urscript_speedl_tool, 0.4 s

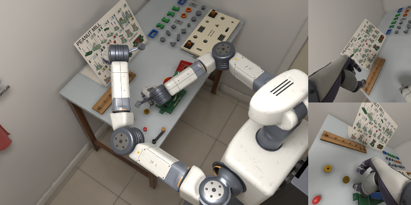R -54 1178 731, 1 100 -1, -46 1 89, 37, tips 15 21 124, 23 73 125, 6 73 125, -10 40 66, -21 39 60. L -182 965 790, -1 100 0, 44 0 -90, 15, tips 15 -25 125, 15 -68 125, 6 -43 74, -10 -40 66, -21 -40 59. Base. Camera 1268, -2 85 53, 100 2 0

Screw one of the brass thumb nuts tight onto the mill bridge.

speedl(in_tool([0.029, -0.003, 0.108, -0.01, -0.01, 0.19]), a=5) # right
rq_move(156) # right
set_thumb([0.000, 0.000, 0.000]) # right
set_index([0.000, 0.000, 0.000]) # right
set_middle([0.000, 0.000, 0.000]) # right
set_ring([0.000, 0.000, 0.000]) # right
set_little([0.000, 0.000, 0.000]) # right
speedl(in_tool([0.000, 0.000, 0.000, 0.00, 0.00, 0.00]), a=5) # left
rq_move(214) # left
set_thumb([0.000, 0.000, 0.000]) # left
set_index([0.000, 0.000, 0.000]) # left
set_middle([0.000, 0.000, 0.000]) # left
set_ring([0.000, 0.000, 0.000]) # left
set_little([0.000, 0.000, 0.000]) # left
set_base([0.000, 0.000, 0.000])
